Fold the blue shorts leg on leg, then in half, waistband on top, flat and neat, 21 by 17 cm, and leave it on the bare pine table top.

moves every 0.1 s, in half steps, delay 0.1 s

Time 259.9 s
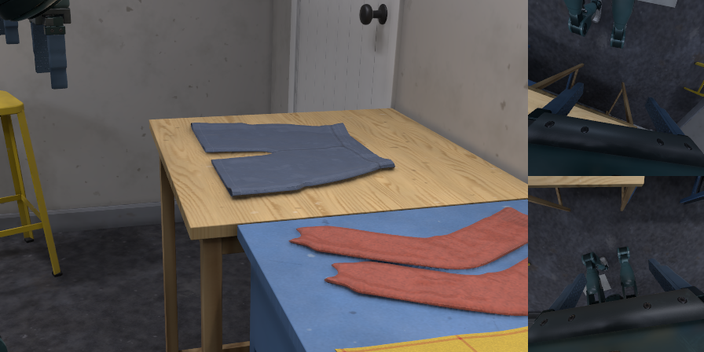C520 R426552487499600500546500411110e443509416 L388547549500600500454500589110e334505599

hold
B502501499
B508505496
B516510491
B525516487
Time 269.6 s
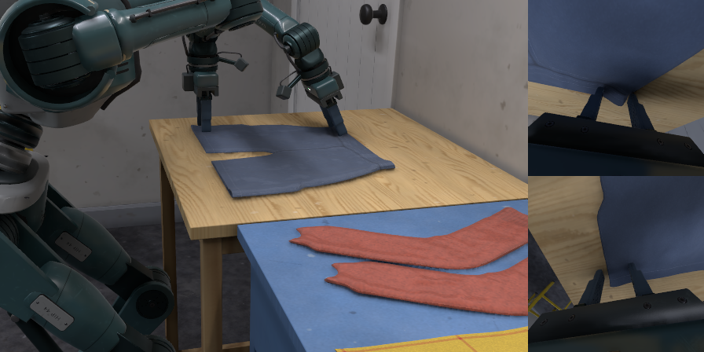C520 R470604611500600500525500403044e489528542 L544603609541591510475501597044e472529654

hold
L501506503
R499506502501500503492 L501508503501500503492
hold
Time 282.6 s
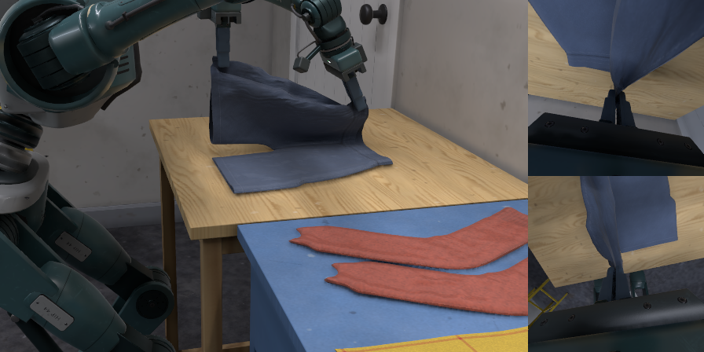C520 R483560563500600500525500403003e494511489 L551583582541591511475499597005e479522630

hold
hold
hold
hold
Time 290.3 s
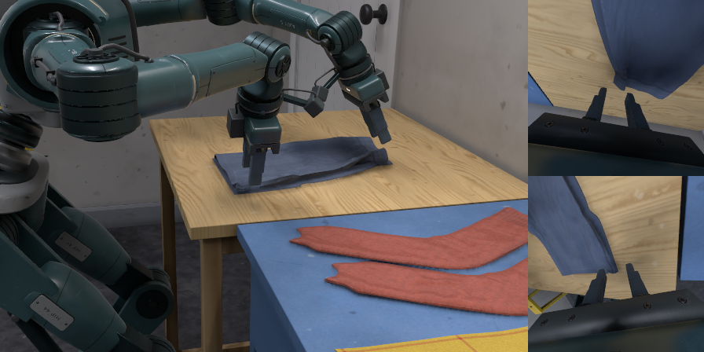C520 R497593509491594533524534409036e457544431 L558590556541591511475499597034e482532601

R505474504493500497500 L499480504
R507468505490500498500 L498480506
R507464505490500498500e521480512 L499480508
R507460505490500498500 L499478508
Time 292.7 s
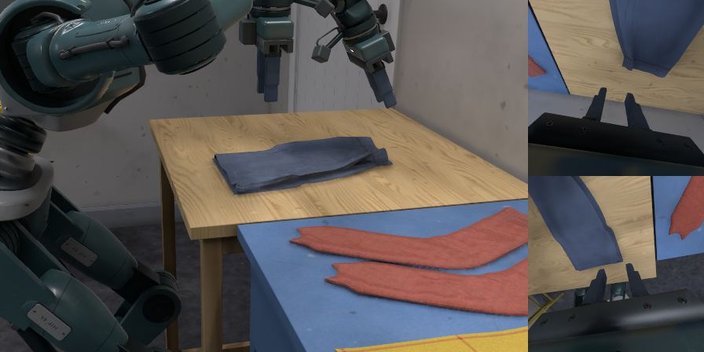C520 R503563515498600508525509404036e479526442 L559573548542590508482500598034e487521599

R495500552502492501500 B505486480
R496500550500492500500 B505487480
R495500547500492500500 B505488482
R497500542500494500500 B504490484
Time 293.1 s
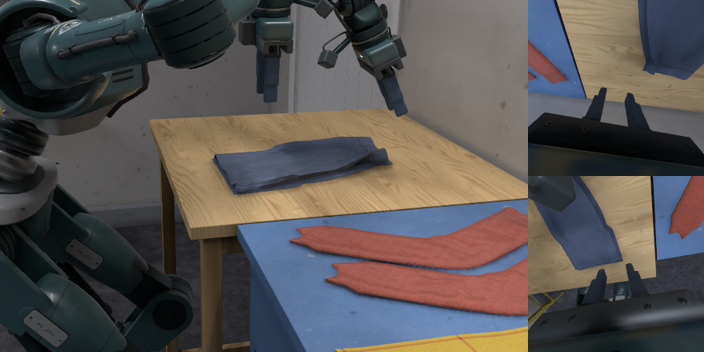C520 R503563514498600509525509404036e482524440 L562573533542590506488499599034e493521589

R496500533500496500500 B503491487
R498500523500496500500 B502494491
R499500513 B502497495
hold
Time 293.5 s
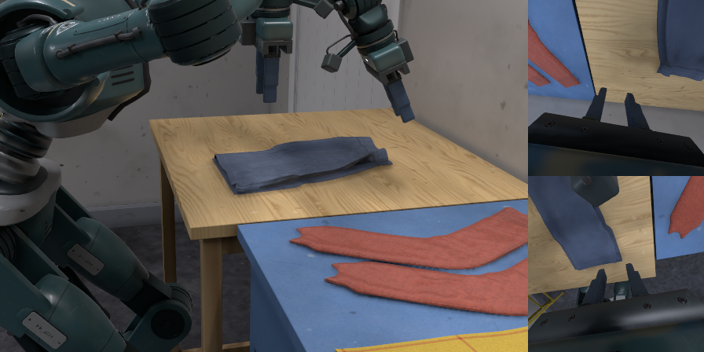C520 R503563514498600509525509404036e483523439 L562573526542590505491499600034e495521584

hold
hold
L500500500
R500500500
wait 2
L499500502500498500514
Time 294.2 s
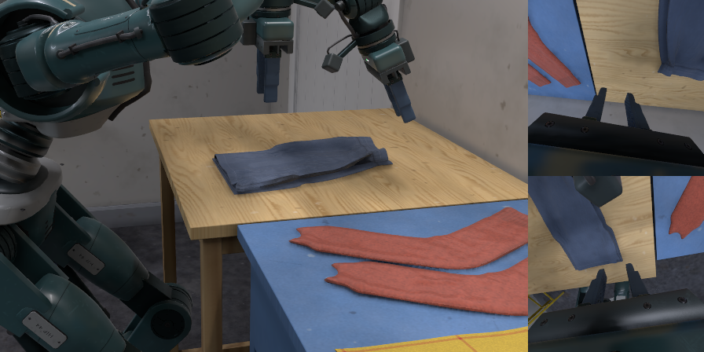C520 R503563514498600509525509404036e483523439 L563573526542590504491500600034e495521584

L499502504499496502500
L500502506497494501500
L499504508497490503500
L498504512497486503500
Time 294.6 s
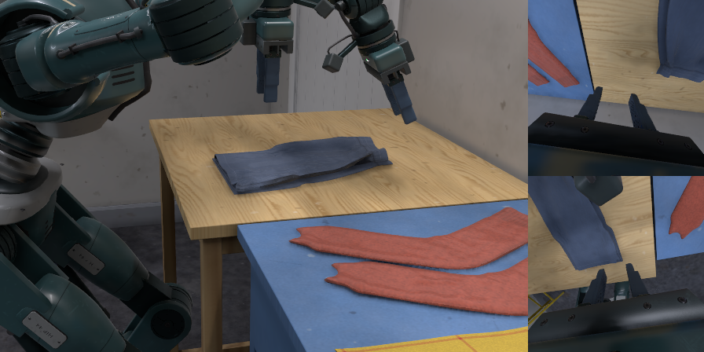C520 R503563514498600509525509404036e483523439 L562573527542591505487501599048e496522585

L496506516496482505500
L497508520495478507500
L496510522493474508500
L496510526493470508500
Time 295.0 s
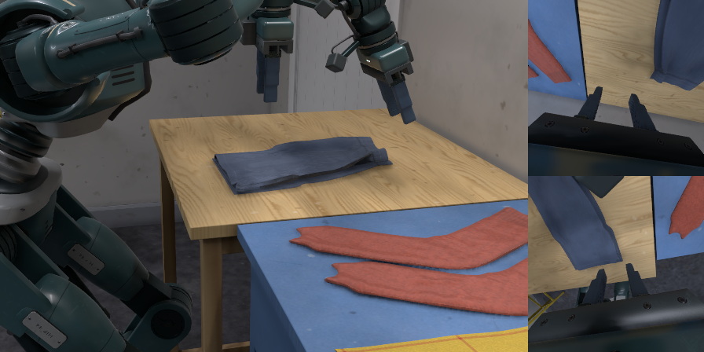C520 R503563514498600509525509404036e483523439 L562575531537593507473503596048e496522586

L496510528493468508500
L495510530492468510500
L495510530490468509500
L495512530490466509500
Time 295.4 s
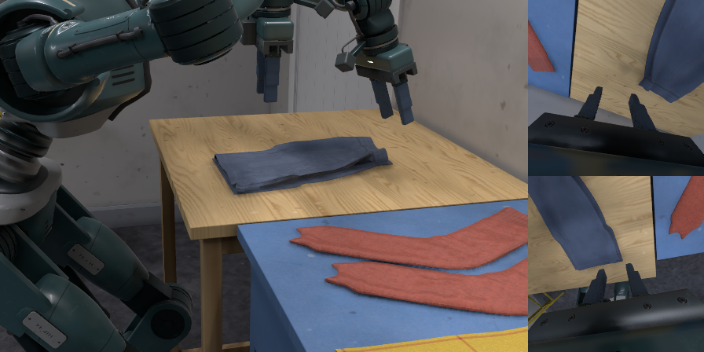C520 R503563514498600509525509404036e483523439 L561577537529595510451506587048e497523589

L493512529492466510500
L494512528492466510500
L496510528492466510500
L496510528492466510500
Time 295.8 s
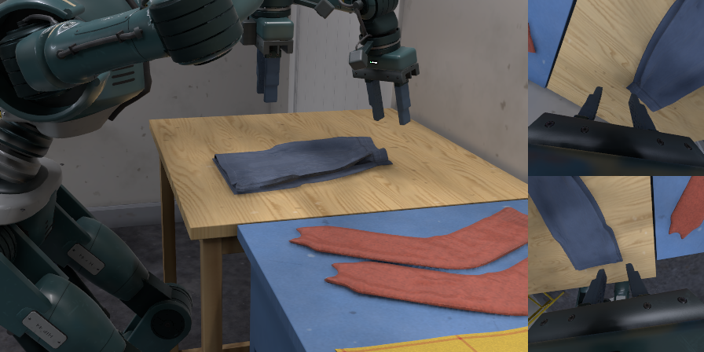C520 R503563514498600509525509404036e483523439 L559579543519598510430507571048e498525593

L494510528490468509500
L494512528490466509500
L496512528492466510500
L496510528492466510500
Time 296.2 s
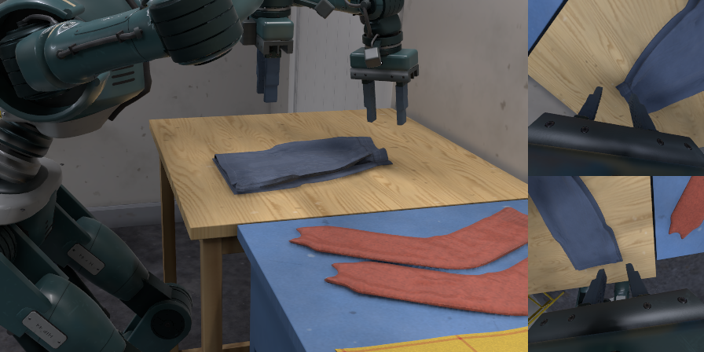C520 R503563514498600509525509404036e483523439 L558582549510599507414506550048e498527597

L496510528493468508500
L494510528492468510500
L494510526490466509500
L496510526490466509500
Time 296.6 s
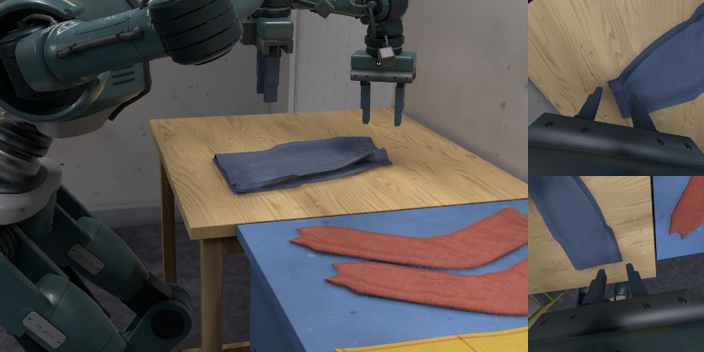C520 R503563514498600509525509404036e483523439 L557584555502600502404502527048e499528603

L494510526492466510500
L494510526492466510500
L494510526493468508500
L497510525493472508500
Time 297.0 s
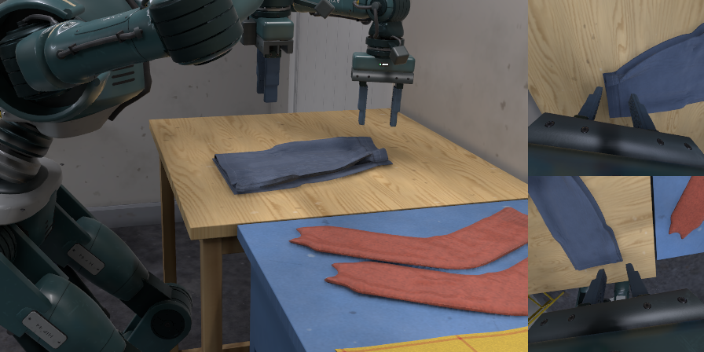C520 R503563514498600509525509404036e483523439 L556586561496600496400496502048e498530609

L498508521493474508500
L497506518493476506500
L498506516494480504500
L498504512496484505500
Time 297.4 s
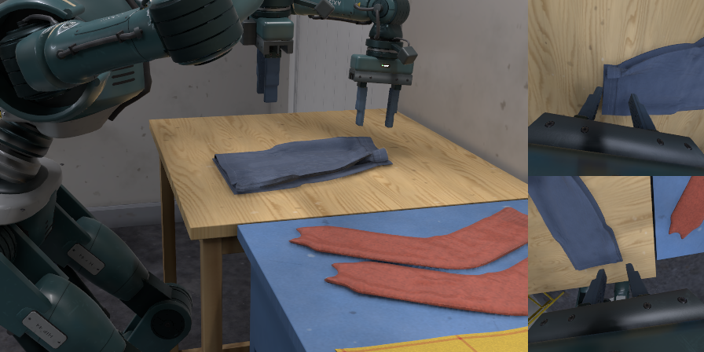C520 R503563514498600509525509404036e483523439 L555588565493599490401491485048e498532613

L499504508497488503500
L500502506499492502500
L500502504499496502500
hold
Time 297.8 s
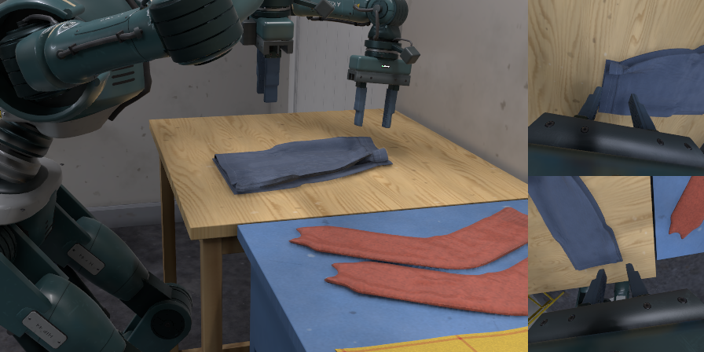C520 R503563514498600509525509404036e483523439 L555588567491599487404488476048e498532615

hold
hold
L496504499
L494508500
L490514498
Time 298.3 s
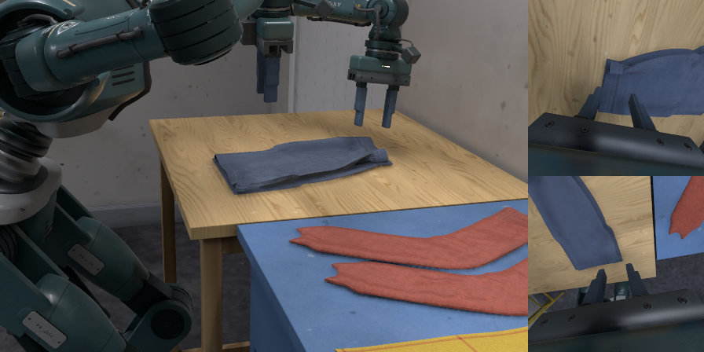C520 R503563514498600509525509404036e483523439 L554589567491599487404488476048e498533616

L486518497
L482524495
L482526495
L485526494e496502511
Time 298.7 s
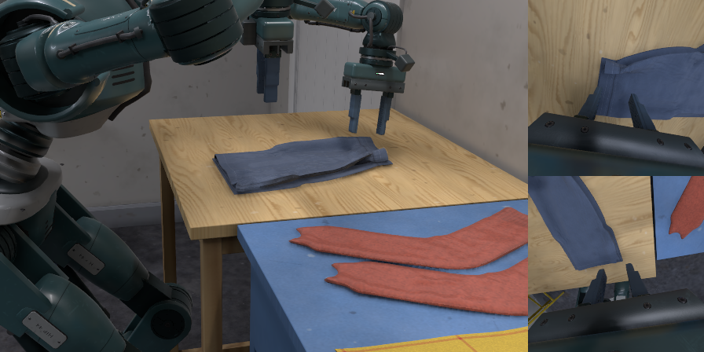C520 R503563514498600509525509404036e483523439 L551593566491599487404488476048e497534619

L487524495
L489518496
L493516495
L499514491
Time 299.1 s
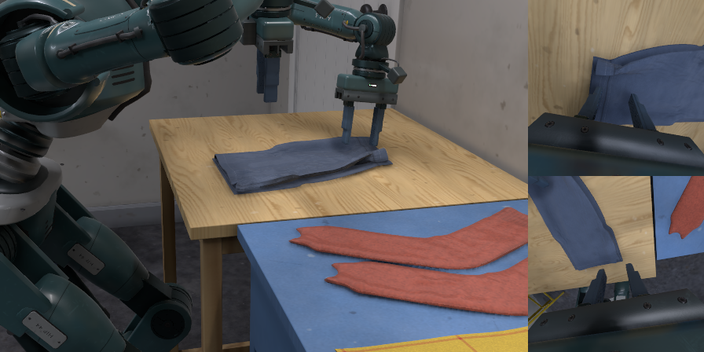C520 R503563514498600509525509404036e483523439 L549598565491599487404488476048e497535620

L502512484
L503508480
L504504478
L504502478
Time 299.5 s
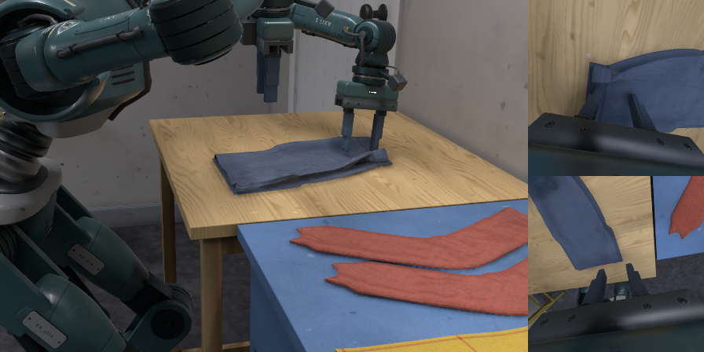C520 R503563514498600509525509404036e483523439 L549600562491599487404488476048e498536616

L506502479
L505502481
L504502478
L504500478
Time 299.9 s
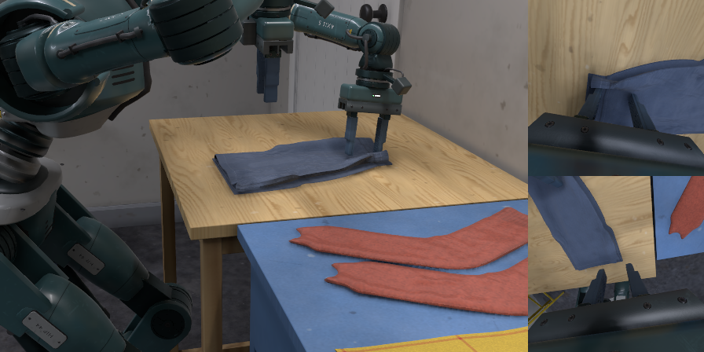C520 R503563514498600509525509404036e483523439 L550601557491599487404488476048e499537611

L507500477
L506502479
L504502478
L505500481
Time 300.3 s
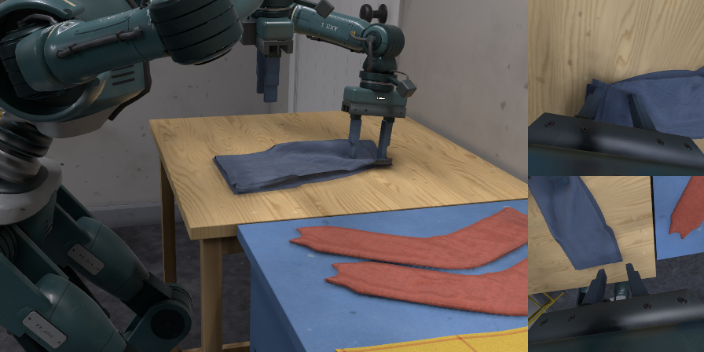C520 R503563514498600509525509404036e483523439 L551601552491599487404488476048e500538606

L505500481
L505500482
L505500482
L505500487
